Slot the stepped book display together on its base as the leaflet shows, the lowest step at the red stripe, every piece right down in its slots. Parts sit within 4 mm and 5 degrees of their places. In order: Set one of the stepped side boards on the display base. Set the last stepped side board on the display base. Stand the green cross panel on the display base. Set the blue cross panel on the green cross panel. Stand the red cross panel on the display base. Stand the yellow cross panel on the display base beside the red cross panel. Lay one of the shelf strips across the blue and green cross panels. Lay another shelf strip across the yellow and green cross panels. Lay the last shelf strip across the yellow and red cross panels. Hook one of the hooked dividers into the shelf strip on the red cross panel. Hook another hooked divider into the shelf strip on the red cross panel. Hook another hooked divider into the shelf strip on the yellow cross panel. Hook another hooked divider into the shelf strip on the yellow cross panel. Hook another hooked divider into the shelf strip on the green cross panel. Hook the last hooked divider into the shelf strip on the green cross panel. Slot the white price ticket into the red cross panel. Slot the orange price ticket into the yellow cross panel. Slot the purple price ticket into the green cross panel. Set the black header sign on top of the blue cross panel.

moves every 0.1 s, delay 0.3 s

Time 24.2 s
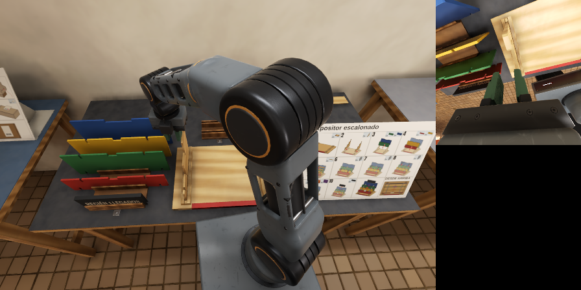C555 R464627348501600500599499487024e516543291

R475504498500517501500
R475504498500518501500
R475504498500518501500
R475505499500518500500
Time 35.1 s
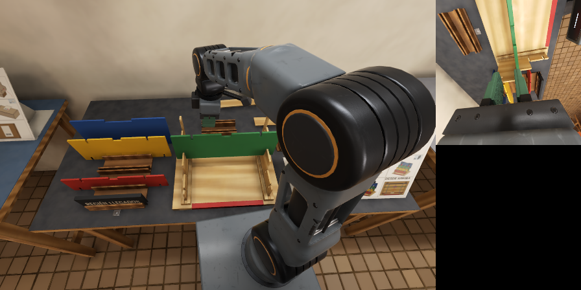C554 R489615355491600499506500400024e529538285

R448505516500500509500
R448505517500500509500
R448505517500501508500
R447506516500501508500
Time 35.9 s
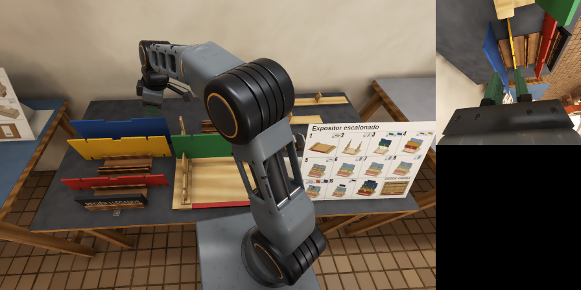C554 R443619369468595498505499400024e508553306

R457521514500500507500
R468523511500501506500
R481522506
R492516503
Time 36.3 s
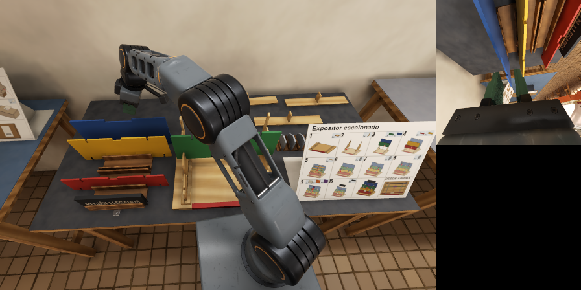C555 R424624375459591497505499400024e499563313

R498509502501500501500
hold
hold
hold
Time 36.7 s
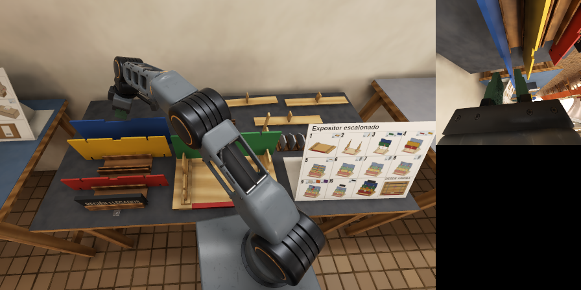C555 R414633378454589497505499400024e493573318

hold
R501509500
R501517500
R500521501
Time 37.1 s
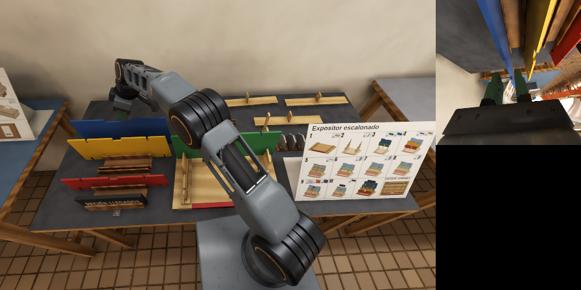C555 R414633378454589497505500400024e493573318

R500521501
R501518500
R500512500
R500505500
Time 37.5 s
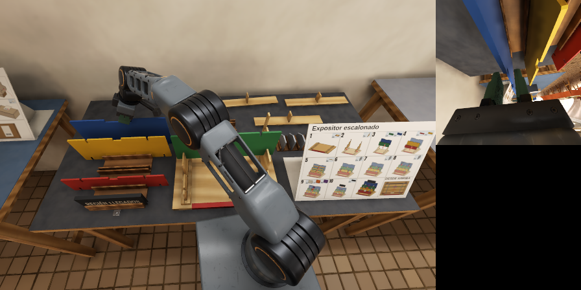C554 R414642379454589497505500400024e492576319

hold
hold
R500500500500500500476
R500500500
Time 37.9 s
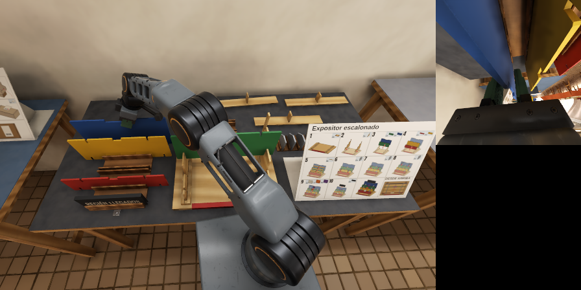C555 R414645379454589497505500400024e492577319

hold
hold
hold
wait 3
R500498500
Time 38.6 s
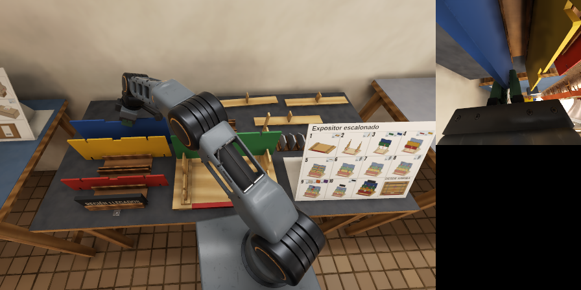C555 R414645379454589497505500400006e492577319

R500490500
R500479500
R502469499
R505464499
R517464499500499501500
